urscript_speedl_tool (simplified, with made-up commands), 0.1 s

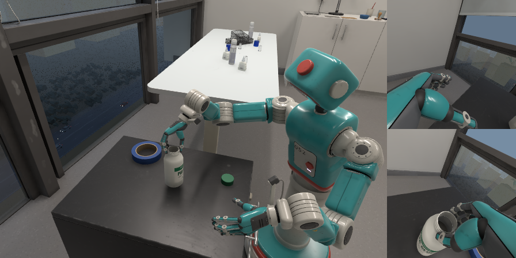R -43 448 591, 7 91 -42, -99 0 -16, 29, tips 10 12 82, 14 52 83, 3 51 83, -9 44 80, -18 46 72. L 89 444 368, -70 35 62, 66 0 75, 63, tips 10 8 81, 14 -69 82, 3 -70 83, -8 -70 80, -19 -69 68. Camera 591, 2 53 85, 100 -4 0

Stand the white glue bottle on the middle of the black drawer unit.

right: speedl(in_tool([-0.050, 0.051, -0.015, 0.00, 0.00, 0.00]), a=5)
right: rq_move(196)
right: set_thumb([0.000, 0.000, 0.000])
right: set_index([0.000, 0.000, 0.000])
right: set_middle([0.000, 0.000, 0.000])
right: set_ring([0.000, 0.000, 0.000])
right: set_little([0.000, 0.000, 0.000])
left: speedl(in_tool([0.000, 0.000, 0.000, 0.00, 0.00, 0.00]), a=5)
left: rq_move(0)
left: set_thumb([0.000, 0.000, 0.000])
left: set_index([0.000, 0.000, 0.000])
left: set_middle([0.000, 0.000, 0.000])
left: set_ring([0.000, 0.000, 0.000])
left: set_little([0.000, 0.000, 0.000])
